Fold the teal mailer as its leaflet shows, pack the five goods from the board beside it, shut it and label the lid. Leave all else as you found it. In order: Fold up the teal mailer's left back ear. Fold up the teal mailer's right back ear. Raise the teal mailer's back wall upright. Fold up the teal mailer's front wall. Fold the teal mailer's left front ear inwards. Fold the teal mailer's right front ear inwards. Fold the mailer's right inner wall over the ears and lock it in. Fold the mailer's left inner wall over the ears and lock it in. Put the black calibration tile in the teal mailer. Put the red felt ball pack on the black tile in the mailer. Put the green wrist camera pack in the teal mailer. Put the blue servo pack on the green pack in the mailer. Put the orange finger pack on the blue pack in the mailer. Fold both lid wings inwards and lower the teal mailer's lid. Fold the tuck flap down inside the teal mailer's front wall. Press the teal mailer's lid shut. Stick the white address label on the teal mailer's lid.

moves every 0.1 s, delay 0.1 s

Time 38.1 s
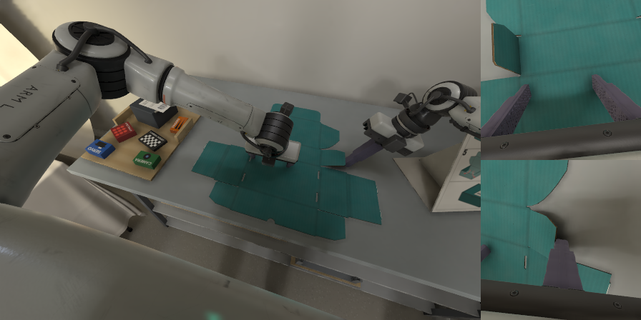C552 R585613335467594511589535470000e616538255 L526615340514588545595500469105e447527318 E517552

R470486511499500497500
R468491512496500489500
R468496515495500486500
R471502517495500486500
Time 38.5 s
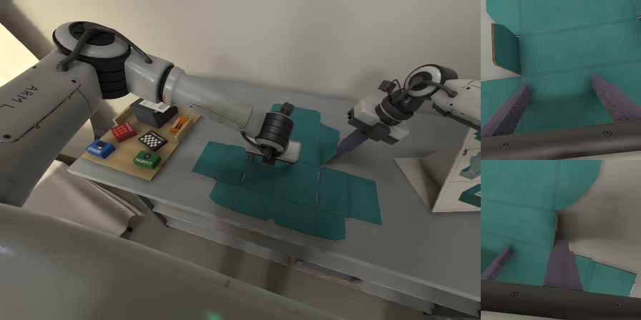C552 R573607339474596509591527470000e612535260 L526615340514588545595500469105e448527318 E517552

R474510516497500489500
R479515514498500492500
R485518510498500495500
R490517508499500496540
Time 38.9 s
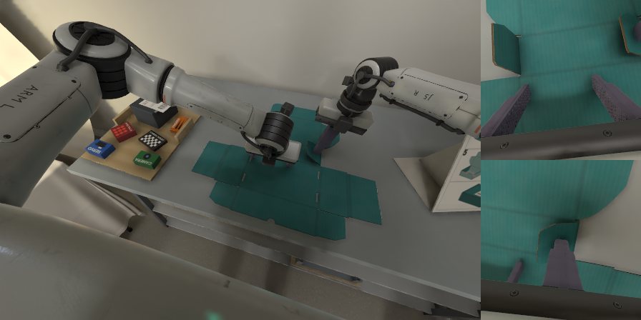C552 R563612345489599503594512469000e596533272 L526615340514588545595500469105e448527318 E517552

R494514505500500498540
R497510503500500499540
R499505502500500499540
R498504502500500500540
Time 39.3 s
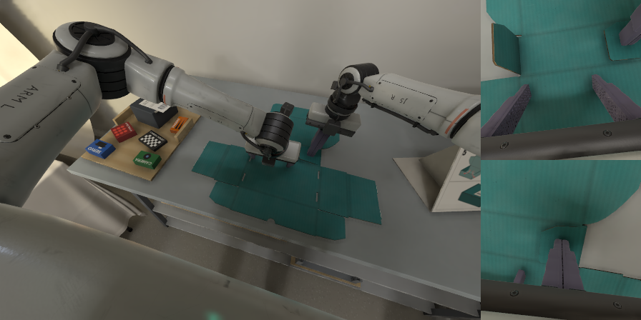C552 R561615347493600503595508469011e590536275 L526616340514588545595500469105e448528318 E517552

R493502502499500500540 L500511499
R493501502499500498534
R495499501498500496500
R499495501498500494489
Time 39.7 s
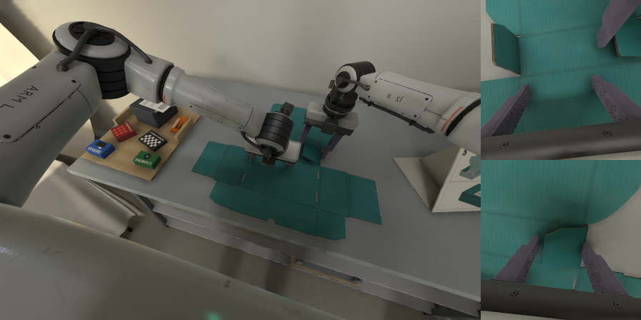C552 R560615347495600502595506469073e589535276 L526615340514588545595500469105e448527318 E517552

R503490501499500496500
R509488500499500498461
R515488499
R517488500500500500472
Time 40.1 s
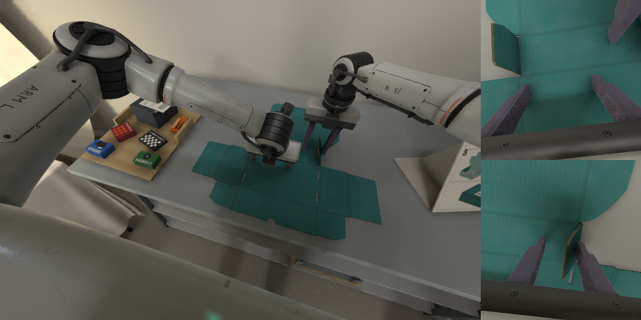C552 R563610346500600500595500468034e588532276 L526615340514588545595500469105e448527318 E517552

R518489502
R517492503
R514495503
R509497503
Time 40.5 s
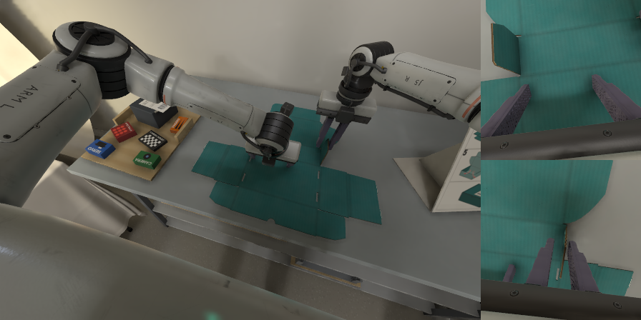C552 R569606347500600500595500468024e590530275 L526615340514588545595500469105e448527318 E517552

R504499502
hold
hold
R501502501500500500493
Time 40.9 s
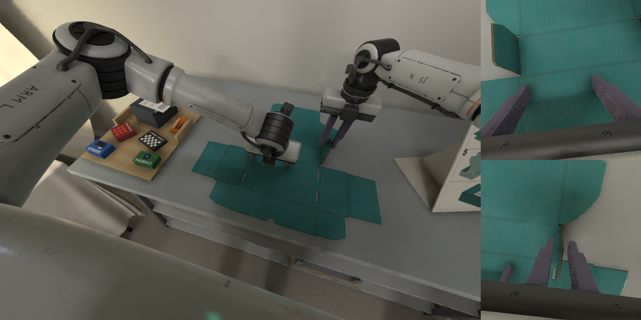C552 R571605347500600500595500468024e590530275 L526615340514588545595500469105e448527318 E517552

hold
hold
R500501501
R500501501499500500493
hold
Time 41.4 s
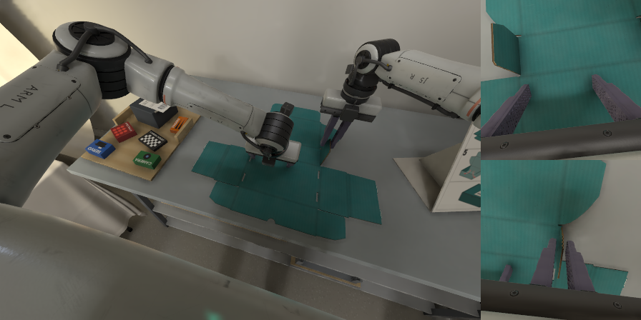C552 R571605347500600500595500468017e591530275 L526615340514588545595500469105e448527318 E517552

R500501501500500500496
hold
R501501501500500500497
R500499499501500500500
